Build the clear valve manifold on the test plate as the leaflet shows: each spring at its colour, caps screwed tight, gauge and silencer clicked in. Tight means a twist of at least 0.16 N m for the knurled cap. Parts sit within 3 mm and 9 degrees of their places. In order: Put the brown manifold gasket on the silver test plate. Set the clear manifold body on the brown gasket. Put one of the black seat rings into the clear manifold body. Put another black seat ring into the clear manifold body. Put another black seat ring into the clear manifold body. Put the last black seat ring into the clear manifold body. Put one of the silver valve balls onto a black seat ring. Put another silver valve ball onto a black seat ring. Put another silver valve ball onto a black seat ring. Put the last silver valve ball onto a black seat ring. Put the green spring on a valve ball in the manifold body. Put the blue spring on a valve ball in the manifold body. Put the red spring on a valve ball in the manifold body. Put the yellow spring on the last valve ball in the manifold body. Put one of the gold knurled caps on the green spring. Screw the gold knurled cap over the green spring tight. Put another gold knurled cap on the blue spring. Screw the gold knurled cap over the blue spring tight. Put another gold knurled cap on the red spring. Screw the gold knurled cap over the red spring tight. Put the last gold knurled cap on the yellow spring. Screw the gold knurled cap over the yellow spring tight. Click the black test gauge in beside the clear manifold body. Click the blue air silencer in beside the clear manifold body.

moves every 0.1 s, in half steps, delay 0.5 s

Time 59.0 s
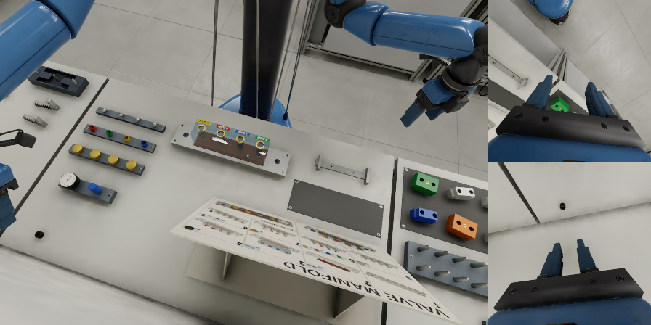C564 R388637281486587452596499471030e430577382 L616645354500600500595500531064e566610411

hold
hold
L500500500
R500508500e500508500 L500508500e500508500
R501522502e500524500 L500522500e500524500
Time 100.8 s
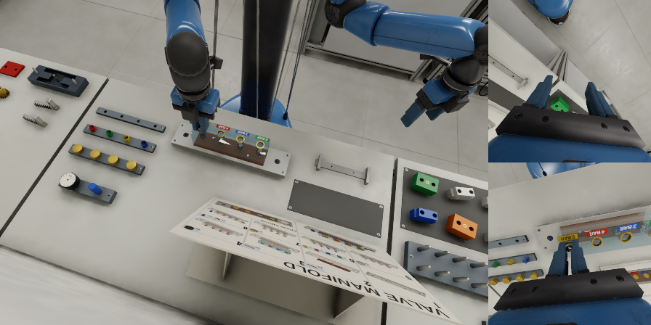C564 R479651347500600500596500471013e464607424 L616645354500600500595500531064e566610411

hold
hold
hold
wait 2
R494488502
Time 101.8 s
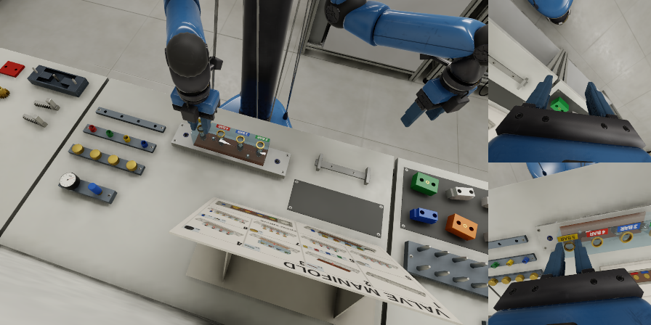C564 R479651347500600500596500471023e464607424 L616645354500600500595500531064e566610411

R404516506
R400520507
R400520507
R399520505
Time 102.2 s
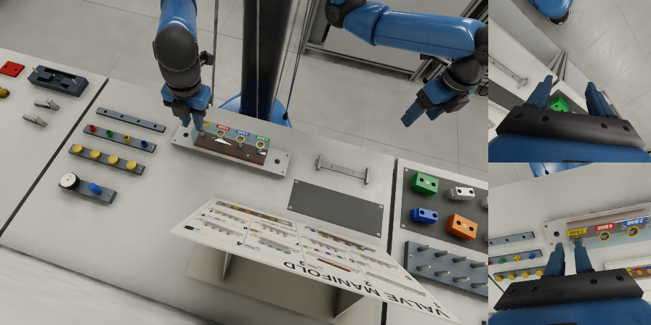C564 R472648347500600500596500471023e463607424 L617645354500600500595500531064e566610411

R399520505
R399518505
R402518506
R414518505
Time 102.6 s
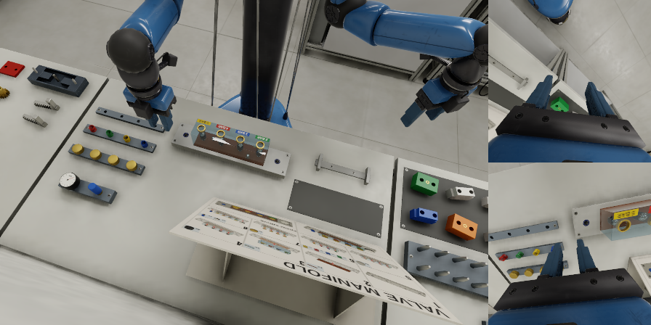C564 R451652348501600500596499471030e458608426 L616645354500600500595500531064e566610411

R430516502
R448514501
R465512502
R482512501
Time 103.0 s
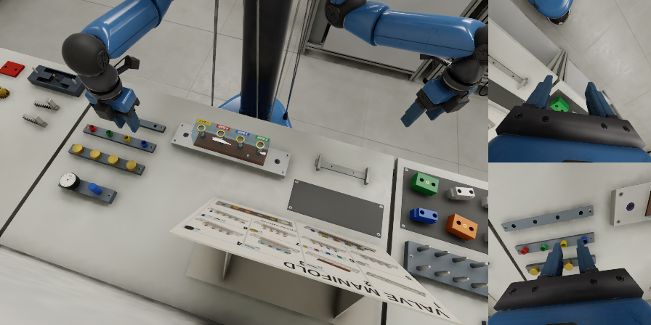C564 R429656350501600500596499471030e453608426 L616645354500600500595500531064e566610411

R494512502
R500506500
hold
hold
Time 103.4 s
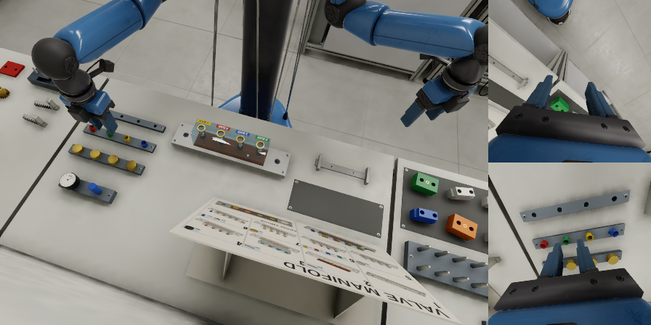C564 R415660350501600500596499471030e449606423 L616645354500600500595500531064e566610411

hold
R502510501
R503522503
R503526503
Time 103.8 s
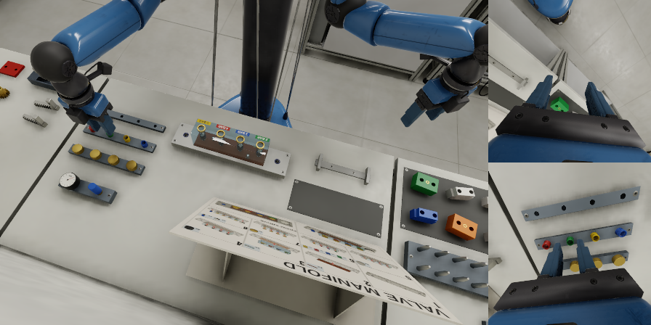C564 R414662350500600500596500471030e448606422 L616645354500600500595500531064e566610411

R501524502
R501518502
R500510500
hold
R500500500
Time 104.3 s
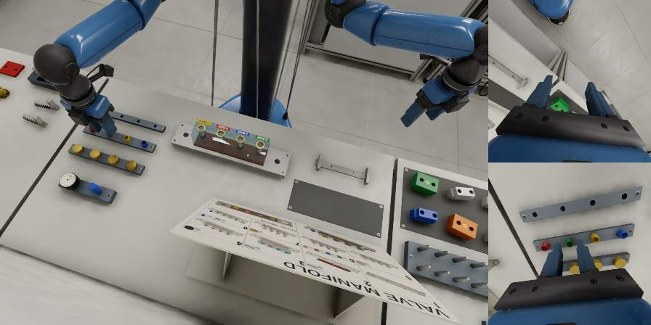C564 R414664351500600500596500471030e448606423 L616645354500600500595500531064e566610411

R500500500500500500471
hold
hold
hold
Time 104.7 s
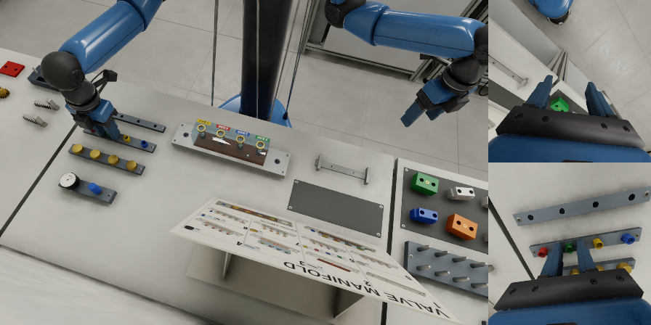C564 R414668351500600500596500471030e448607423 L616645354500600500595500531064e566610411

hold
hold
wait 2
R500480500
R506460500
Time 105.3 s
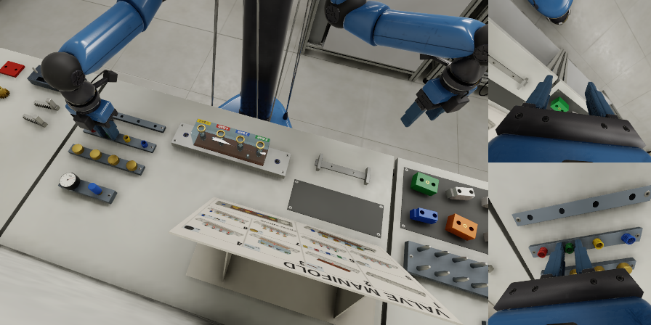C564 R414668351500600500596500471016e448606423 L616645354500600500595500531064e566610411

R528446496
R552442493
R580454489498500501500
R600470485496500501500
R606478485496500501500
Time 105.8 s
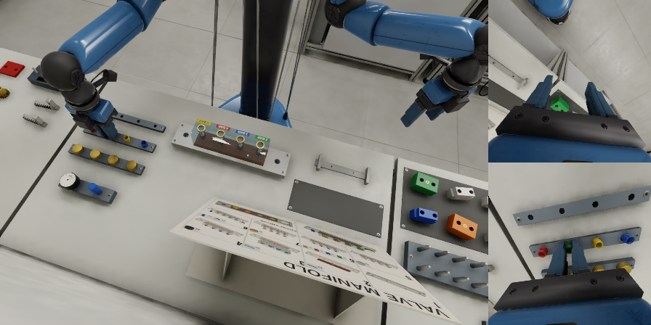C564 R414667351500600500596500471015e448607423 L616645354500600500595500531064e566610411

R608480484496500499500
R608480484496500499500
R606480485496500499500
R606480485496500499500
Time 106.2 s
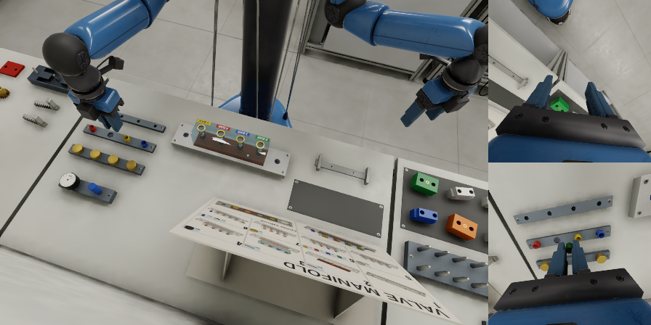C564 R425655349499600499596500471015e452607424 L616645354500600500595500531064e566610411

R607482482496500499500
R609480482496500501500
R610480484496500501500
R608480484496500499500
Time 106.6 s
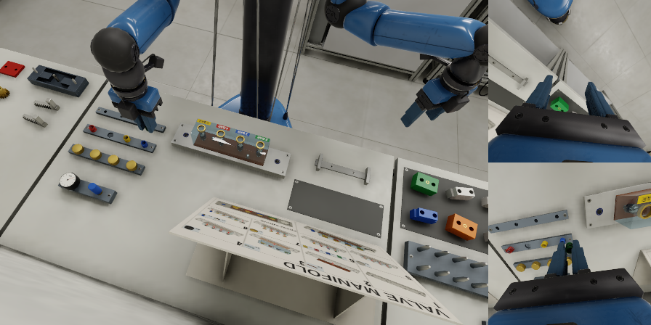C564 R449651346498600496596501471015e457608426 L616645354500600500595500531064e566610411

R606480483496500499500
R606480483496500499500
R606480485496500499500
R600488485
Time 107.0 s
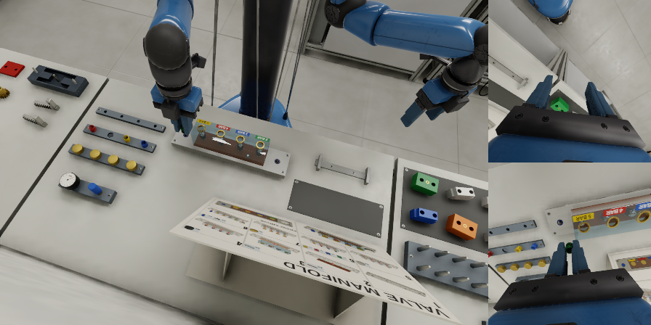C564 R472646342497600492596501471015e463607423 L616645354500600500595500531064e566610411

R588500486498500501500
R560518490
R534532496498500499500
R514530498
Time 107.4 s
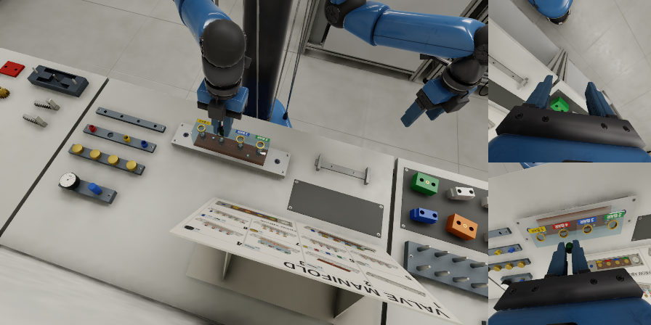C564 R496642339496599489596500471015e471605417 L616645354500600500595500531064e566610411

R502518499
R498508501
hold
hold
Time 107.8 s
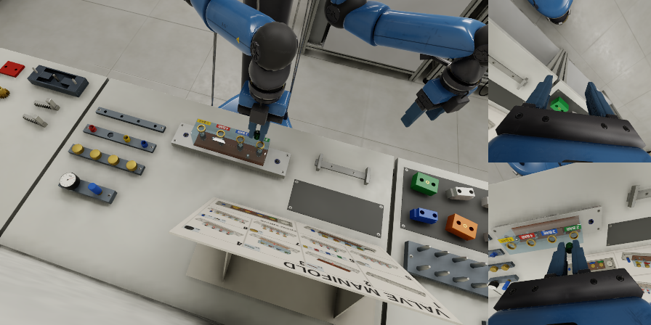C564 R515642336495599488596501471015e479601411 L617645354500600500595500531064e566610411

hold
R500506500
R498514501
R499512502
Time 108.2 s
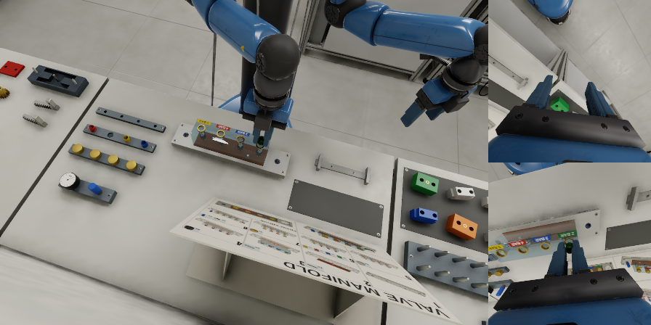C564 R516647336496599487596500471015e479601412 L616645354500600500595500531064e566610411

R501508502504500499500
R501506502515500495500
R500504500525500493500
R499500498517498495500
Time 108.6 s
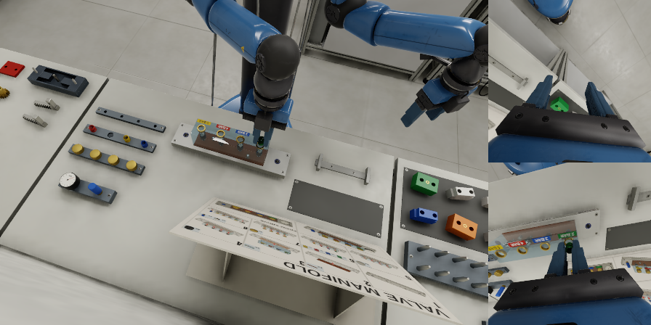C564 R516648336496599487596500471015e479601412 L616645354500600500595500531064e566610411

hold
R501500502500500500500
hold
hold
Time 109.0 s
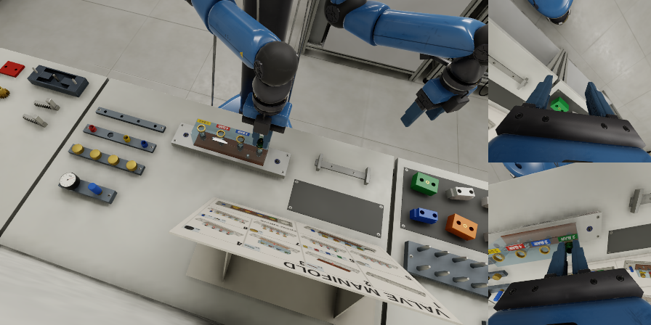C564 R516650336497600492596500471015e479600410 L616645354500600500595500531064e566610411

R499502498
R499506498500500500510
R499506498500500500509
R500502500
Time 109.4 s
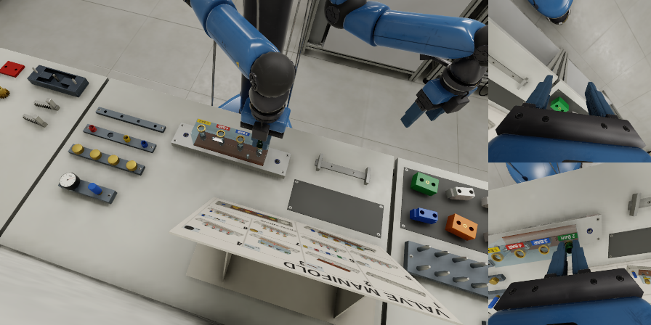C564 R516650336500600500596500471015e480599407 L616645353500600500595500531064e566610411

hold
hold
hold
hold
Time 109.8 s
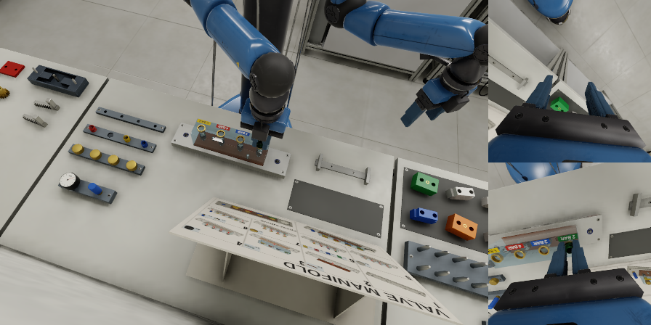C564 R516651336500600500596500471015e480598407 L616645354500600500595500531064e566610411

hold
R494492502
R484484503
R457486504
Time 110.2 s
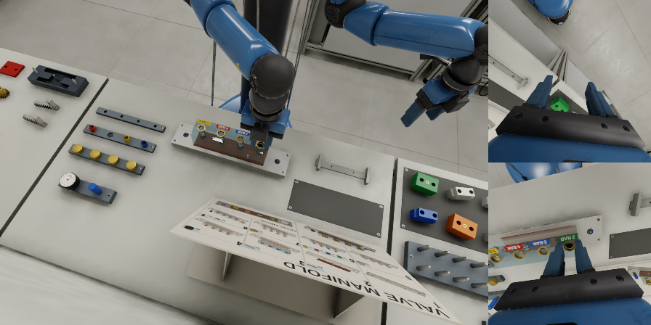C564 R516651336500600500596500471024e480598406 L616645354500600500595500531064e566610411

R431492508
R409496510
R397498510500500500506
R392500509
R391500512
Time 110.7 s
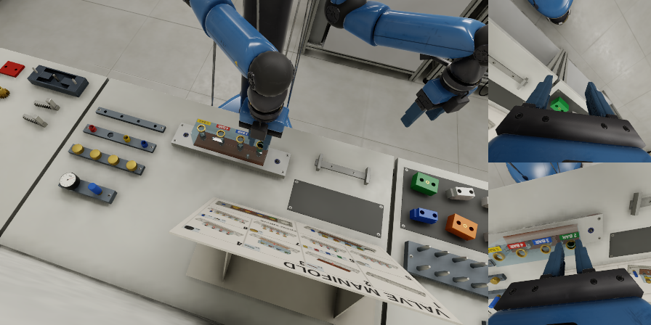C564 R515650336500600500596500471024e479599407 L616645353500600500595500531064e566610411

R391500512
R393500511
R393498511
R391498512
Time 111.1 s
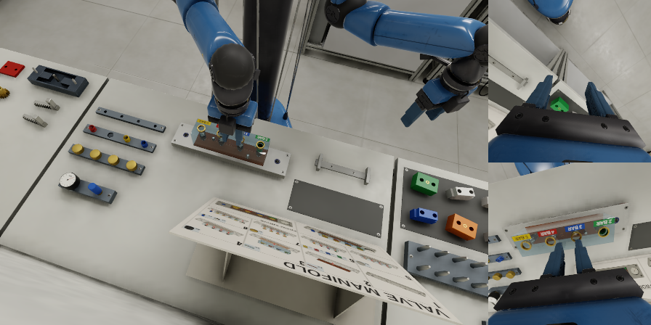C564 R496648338500600499596500471024e471603412 L616645354500600500595500531064e566610411

R392500509
R397506510
R415526509
R437546506
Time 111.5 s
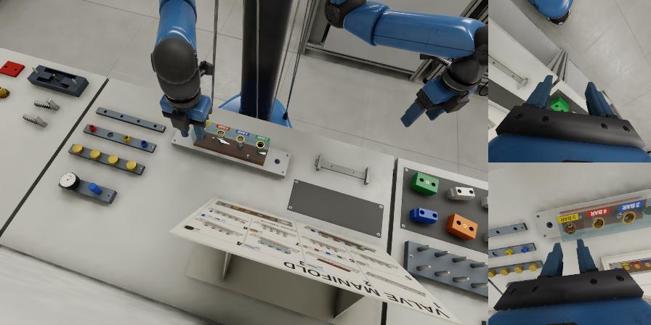C564 R472648340501600499596499471030e463606418 L616645354500600500595500531064e566610411

R464552505
R484548503
R496536499
R499520498
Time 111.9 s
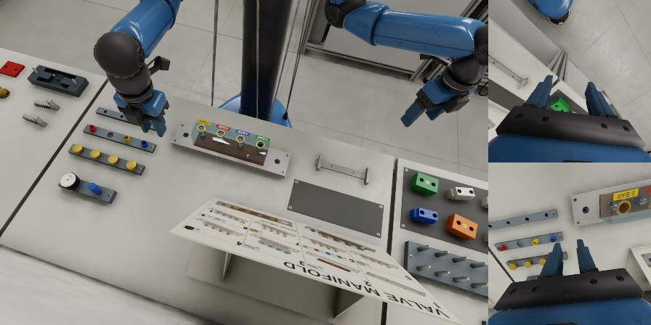C564 R449649342501600499596499471030e457606420 L616645354500600500595500531064e566610411

R500508500
hold
hold
hold
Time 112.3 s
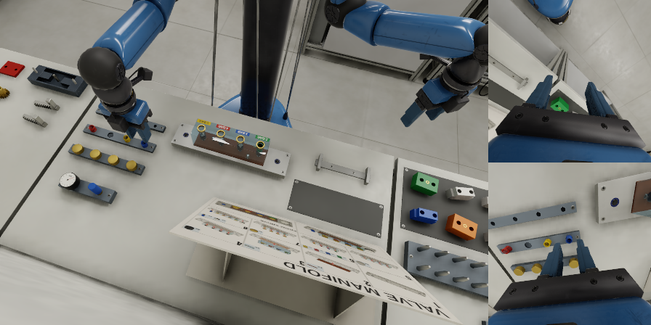C564 R439659343500600500596500471030e455607422 L616645354500600500595500531064e566610411

R500510500
R500520500
R500524500
R500522500
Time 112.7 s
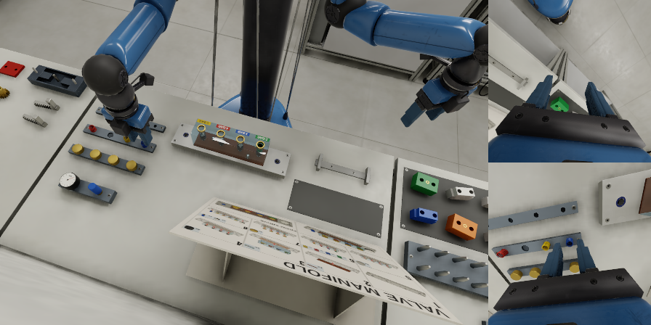C564 R439662343500600500596500471030e455607422 L616645354500600500595500531064e566610411

R500516500
R500510500
R500504500
hold
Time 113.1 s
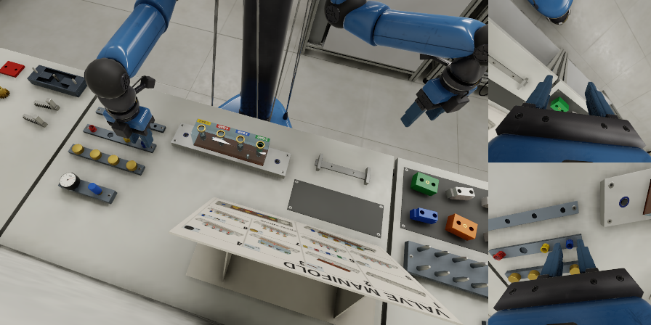C564 R439665343500600500596500471030e455607422 L616645354500600500595500531064e566610411

R500500500500500500471
hold
hold
hold
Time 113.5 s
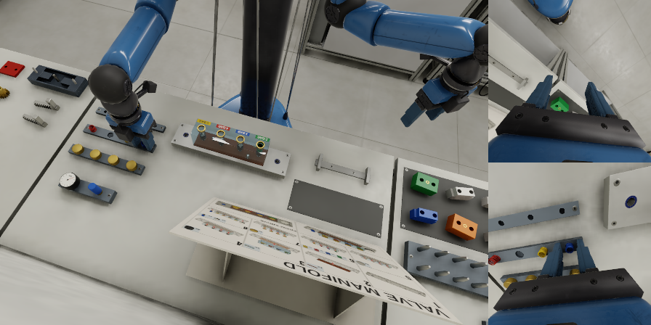C564 R439668343500600500596500471030e455607422 L616645354500600500595500531064e566610411

hold
hold
hold
hold
R500482500
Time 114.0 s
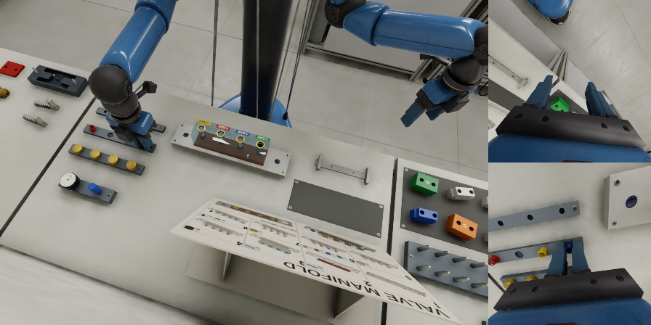C564 R439668343500600500596500471015e455607422 L616645354500600500595500531064e566610411

R502462499
R508438500
R517424501
R537426499500500500500
R558440497498500501500
R575464494496500501500
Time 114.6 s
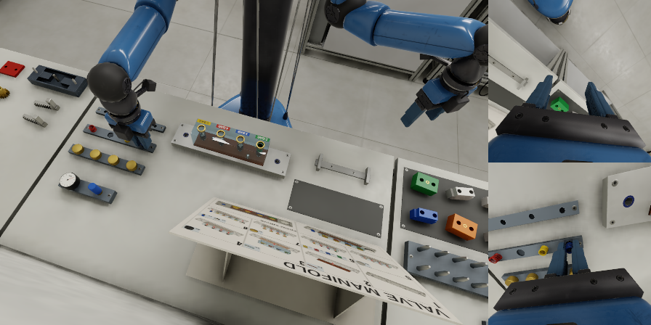C564 R439666343500600500596500471015e455607422 L616645354500600500595500531064e566610411

R590486494496500501500
R598494494494500502500
R601494495494500500500
R601494495494500500500
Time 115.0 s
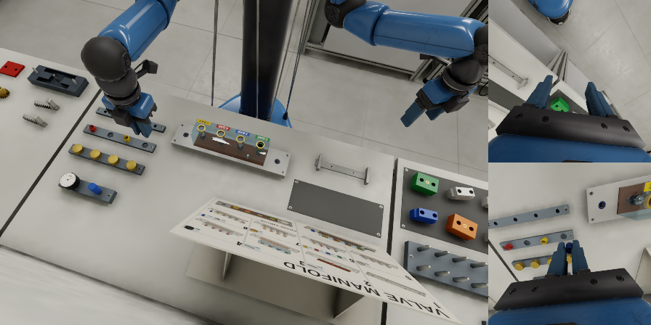C564 R445650343500600499596500471015e456607421 L616645354500600500595500531064e566610411

R603494494494500500500
R603496494494500500500
R598496494494500502500
R586496495494500502500
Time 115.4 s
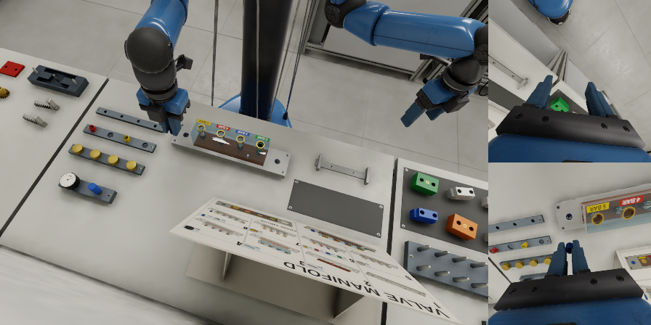C564 R465647342498600495596501471015e460607422 L616645354500600500595500531064e566610411

R572496495
R555500496498500499500
R539504499498500499500
R521506500
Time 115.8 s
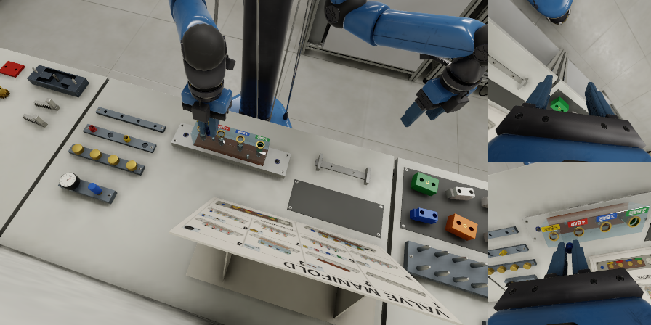C564 R487646340497599490596500471015e466606421 L616645354500600500595500531064e566610411

R506508500
hold
hold
hold
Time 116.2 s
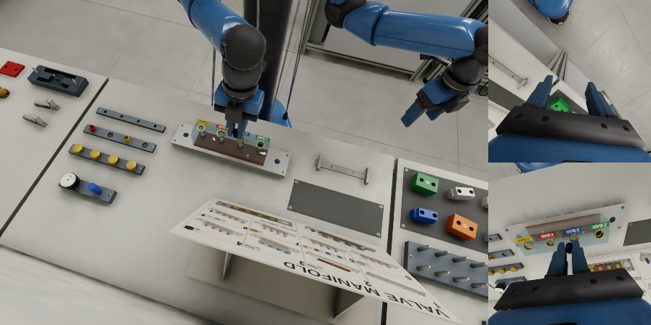C564 R502646339496599488596500471015e472605418 L616645354500600500595500531064e566610411

R500500500
R500502500
R500508500
R501514502
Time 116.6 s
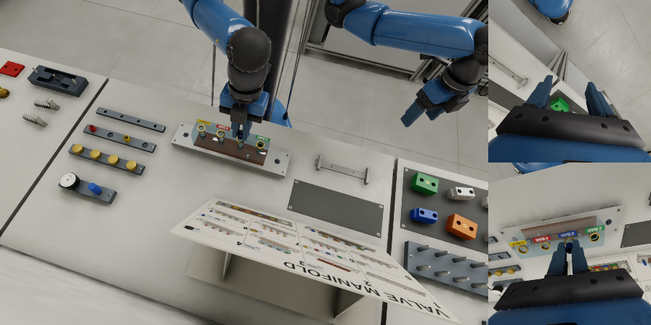C564 R504647339496599487596500471015e473605418 L616645354500600500595500531064e566610411

R499512504
R499508504504500499500
R500506500515500495500
R499504498525500493500
R500502500517500495500
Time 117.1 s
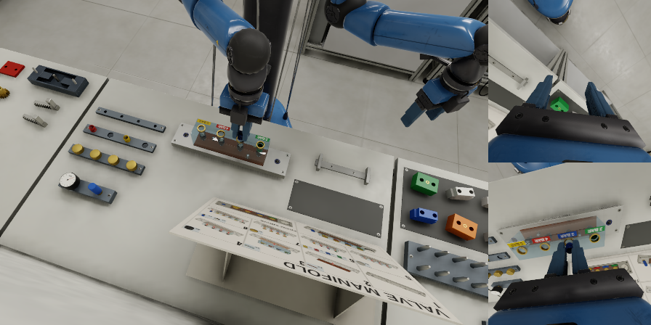C564 R504648339496599487596500471015e473605418 L616645354500600500595500531064e566610411

hold
R500498500
hold
hold
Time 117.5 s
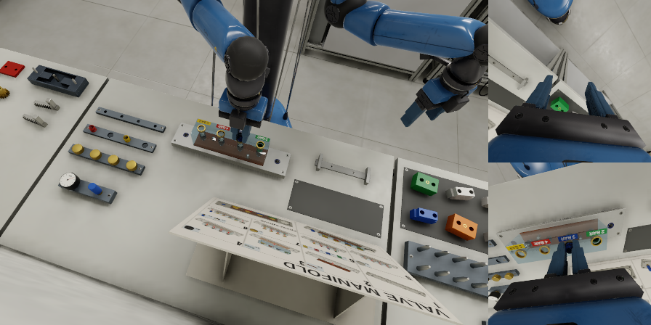C564 R504650340498600495596500471015e473604416 L616645354500600500595500531064e566610411

hold
R500504500
R500506500500500500510
R500504500500500500509
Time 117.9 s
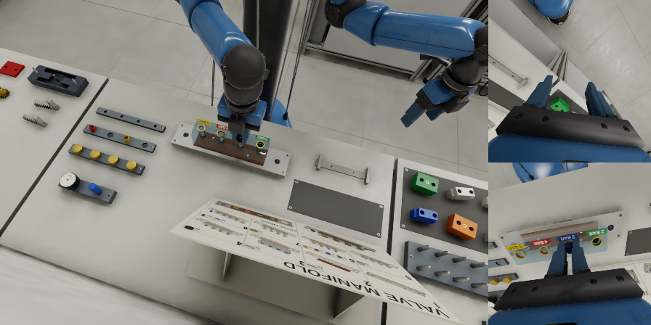C564 R504650339500600500596500471015e473603413 L616645354500600500595500531064e566610411

hold
hold
hold
R500500500
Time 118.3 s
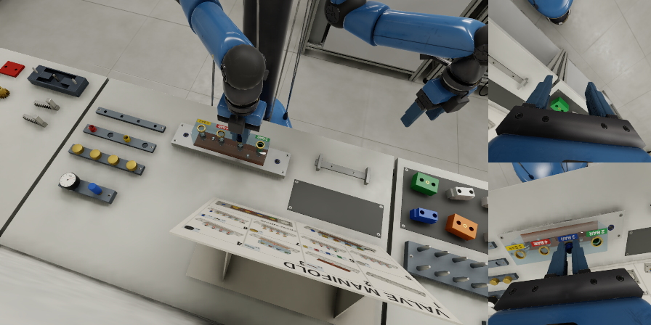C564 R504651339500600500596500471015e473603413 L616645353500600500595500531064e566610411

hold
hold
R496484501
R486470502
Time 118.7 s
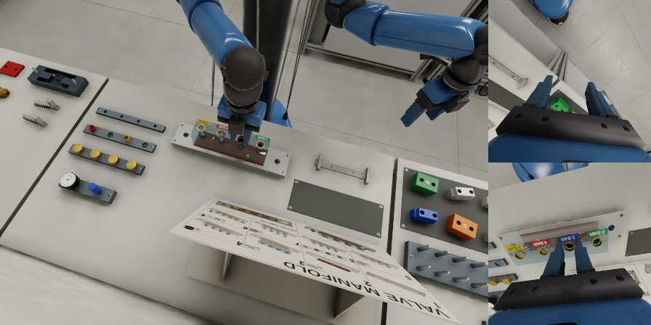C564 R504651339500600500596500471024e473603413 L616645354500600500595500531064e566610411

R462472505
R434482511
R412496514
R400508515502500499506
R396512516
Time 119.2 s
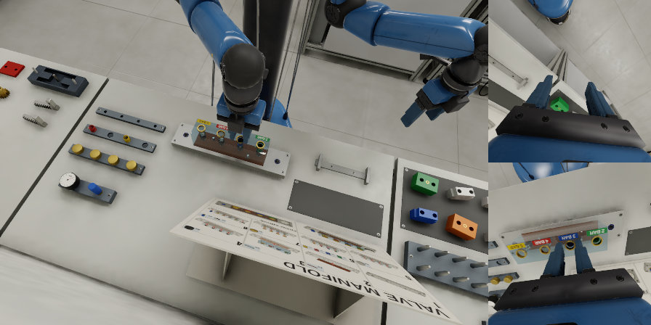C564 R503649339500600499596500471024e473603413 L616645354500600500595500531064e566610411

R398512516
R398514516
R396514516
R396512515
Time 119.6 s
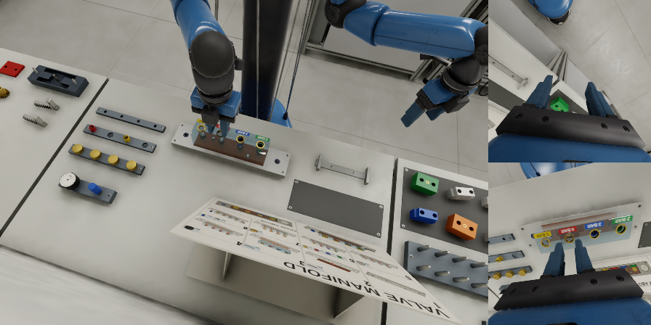C564 R488646342500600500596500471024e468605416 L616645354500600500595500531064e566610411

R396512515
R396512515499500502500
R398514516
R398514516
